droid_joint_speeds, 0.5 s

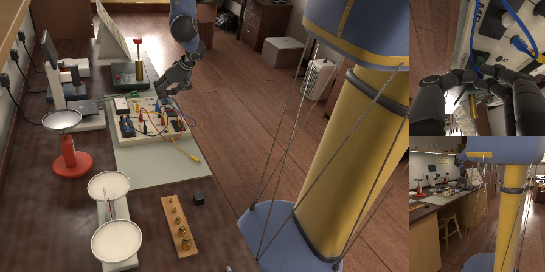R joints 79 42 -128 117 -71 -54 150, 584 -367 828, 36 -36 -86, 89 41 20, 0, tips 0 -12 159, 15 13 161, -15 4 158. Torso joints 891. Base. Camera 733 730 1431, -24 -77 -59, -97 23 9

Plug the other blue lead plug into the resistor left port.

[0.02, 0.33, 0.12, 0.10, 0.48, 0.07, -1.02, 1.00, 0.000, 0.011, -0.006, 0.000, -0.008, -0.005, 0.000, -0.008, -0.005, 0.001, 0.000, 0.000, 0.000]
